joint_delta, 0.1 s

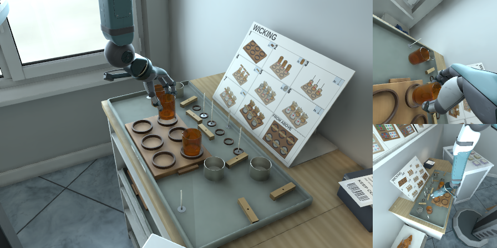R joints -33 75 108 -46 -30, 473 263 97, 30 -16 -94, 55 83 3, 47, tips 16 14 124, 21 76 125, 4 77 125. Torso joints 936. Camera 426 -598 627, 11 81 -58, 99 -13 0

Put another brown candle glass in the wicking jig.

R500504495502497485t501512498i500493499m500495499
